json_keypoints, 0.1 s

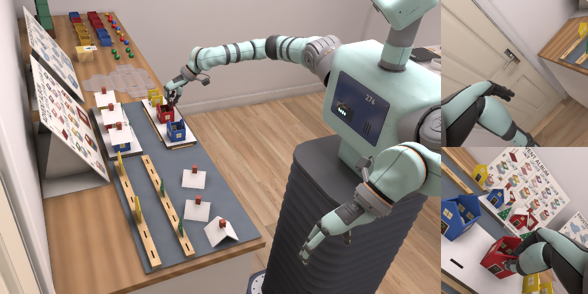R 403 -557 88, 8 -2 -100, 99 -11 9, 0, tips 12 33 105, 13 48 106, 6 37 55. L 405 315 285, 0 0 -100, -100 0 0, 81, tips 13 10 103, 18 -89 104, 3 -90 105. Base. Camera 813 634 849, -37 -70 -60, -91 41 8
{"right": {"points": [392.6, -554.7, 207.7, 392.7, -555.7, 87.3, 412.5, -557.9, 89.0], "thumb": [12.4, 32.9, 104.9], "index": [13.4, 47.5, 105.8], "middle": [5.7, 37.1, 54.5]}, "left": {"points": [405.2, 314.9, 405.1, 354.7, 315.0, 285.2, 455.3, 315.1, 285.0], "thumb": [12.7, 10.3, 103.3], "index": [17.8, -89.0, 104.3], "middle": [3.4, -89.5, 105.3]}, "base": [0.0, 0.0, 0.000]}

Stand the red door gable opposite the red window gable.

{"right": {"points": [392.5, -554.7, 207.7, 391.6, -555.6, 87.2, 413.7, -558.0, 89.1], "thumb": [12.4, 27.9, 104.9], "index": [12.4, 51.6, 105.8], "middle": [5.7, 37.1, 54.4]}, "left": {"points": [405.2, 315.0, 405.2, 354.7, 314.9, 285.3, 455.3, 315.0, 285.1]}, "base": [0.1, 0.0, 0.000]}
